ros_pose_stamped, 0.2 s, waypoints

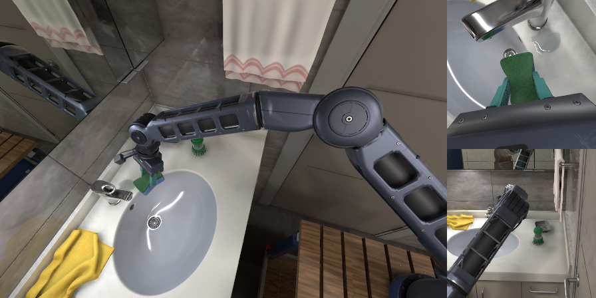R 266 860 918, -31 14 -94, 43 90 0, 45. Camera 50 505 1553, 55 16 -82, 29 -96 0
pose: {position: {x: 0.2662, y: 0.8601, z: 0.9180}, orientation: {x: -0.219, y: -0.960, z: -0.037, w: 0.168}}
gripper: {position: 0.0448}

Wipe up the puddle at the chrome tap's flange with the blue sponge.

pose: {position: {x: 0.2660, y: 0.8618, z: 0.9161}, orientation: {x: -0.215, y: -0.961, z: -0.039, w: 0.170}}
gripper: {position: 0.0434}
